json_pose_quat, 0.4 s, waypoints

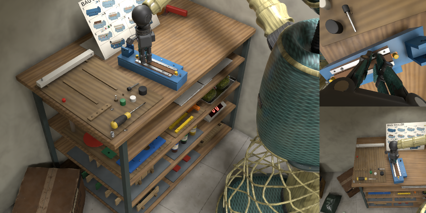R 642 -395 92, -5 -1 -100, 25 -97 0, 15. Base. Camera 601 1131 1276, -1 -71 -70, -100 1 0
{"arm": {"position": [0.642, -0.395, 0.092], "rotation": [0.002, 0.992, 0.127, -0.024], "gripper": 0.015}, "base": [0.000, 0.000, 0.000]}

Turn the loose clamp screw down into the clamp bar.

{"arm": {"position": [0.643, -0.395, 0.084], "rotation": [0.003, 0.991, 0.133, -0.026]}}
